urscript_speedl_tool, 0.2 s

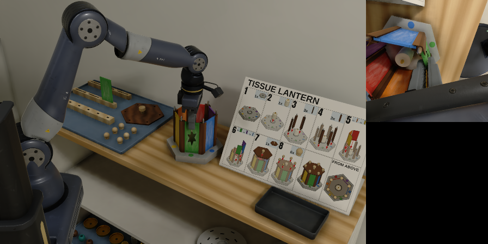R 33 706 1124, 1 100 0, -19 0 -98, 8. Base. Camera 842, 0 53 85, 100 -1 0

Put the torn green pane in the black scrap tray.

speedl(in_tool([0.000, 0.000, 0.000, 0.00, 0.00, 0.00]), a=5)
rq_move(255)
set_base([0.000, 0.000, 0.00])
